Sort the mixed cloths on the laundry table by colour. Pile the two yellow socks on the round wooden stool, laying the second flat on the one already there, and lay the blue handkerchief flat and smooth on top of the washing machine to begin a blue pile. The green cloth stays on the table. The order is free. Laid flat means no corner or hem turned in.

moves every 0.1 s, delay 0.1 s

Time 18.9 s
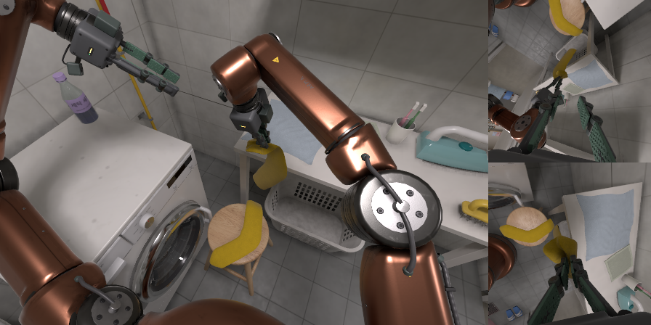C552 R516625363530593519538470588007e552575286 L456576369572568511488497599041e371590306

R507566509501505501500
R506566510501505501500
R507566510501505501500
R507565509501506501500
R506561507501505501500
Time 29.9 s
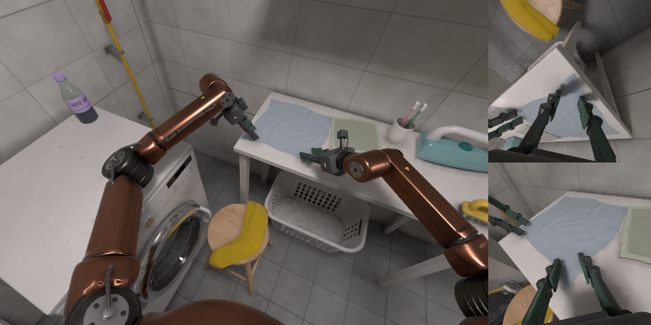C552 R563663384470565570592500540042e622621260 L509662413551586511478500598041e419628340

R500505499499500500496
R500505499499500499508
hold
hold
hold
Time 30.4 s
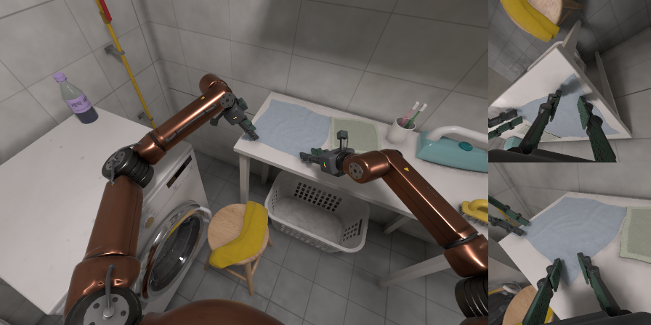C552 R563663384470565570592499539039e622621260 L509662414551585511478500598041e419628340

R497504502 L504503498
R494504503 L507502497
R491503505 L510502495
R490503504499500500500 L509502495
R493503503 L507502496
hold
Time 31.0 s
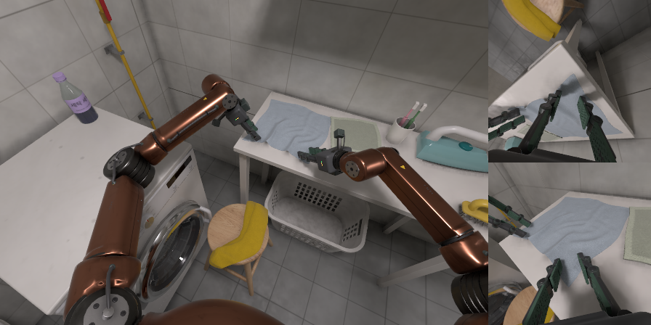C552 R561662385470565570592500539039e620621262 L512662412551585511478500598041e420628340

hold
R500504500499500500490 L501502500500500500490
R500504500499500500490 L500502500500500500490
R500504500499500500490 L500502500500500500490
R500503500499500500490 L500502500499500501490
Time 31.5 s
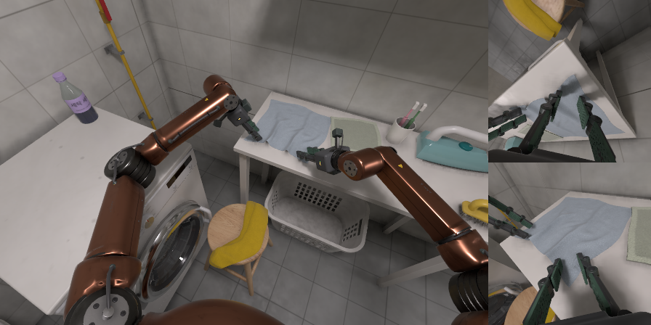C552 R560662386470565570592500539033e620621262 L513662412551585511478500598036e420628340

R500503500499500500490 L500502500499500501490
R500503500499500500490 L500502500500500501490
R500503499500500500490 L500502500500500500490
R500503499500500500490 L499502500500500500490
R500503499500500500490 L499502500500500500490
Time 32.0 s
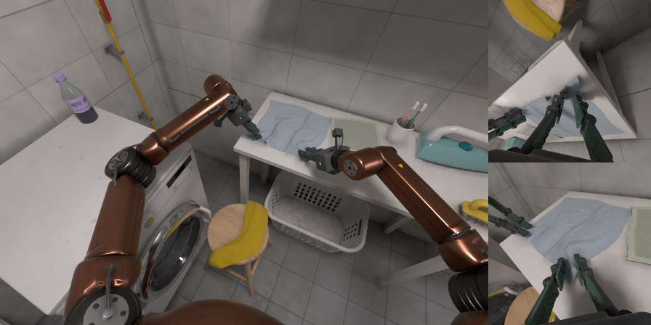C552 R560663386470565570592500539019e619621262 L513662412550586511479500598020e421628340

R500503500499500500492 L499502500500500500492
R500503500499500500494 L500501500500500500495
R500502500
R500502500499500500495
hold
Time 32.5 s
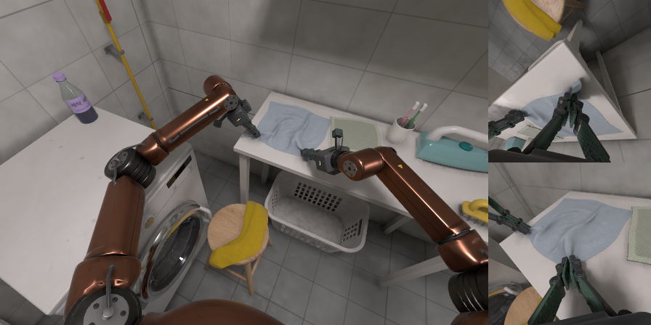C552 R560663386470565570592500539003e620621262 L512663412551586511479500598002e420628340

hold
R500502499
hold
hold
hold
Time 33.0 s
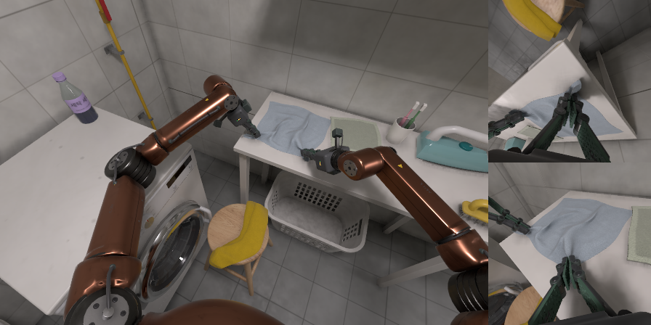C552 R560663386470565570592500539001e619621262 L512663412550586511479500598002e420628340

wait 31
R500501499 L500499500
R500497499 L500496500
R500491499 L500490500
R500482500 L499481500
R499472500 L499472499
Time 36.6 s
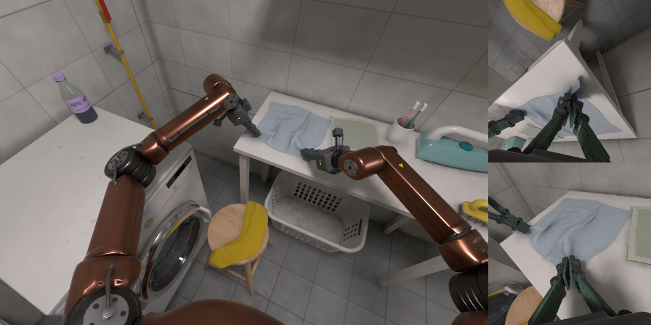C552 R560662385470566569592500539001e619621262 L512661412550586511479500598002e420628340

R498466500501500500500 L498466499500499500500
R496462500 L497463499501499501500
R494457499501499500500 L494457500501498501500
R491451499501499500500 L491452499502498501500e498474502
R488445499502498500500 L487444499503498502500e497470501
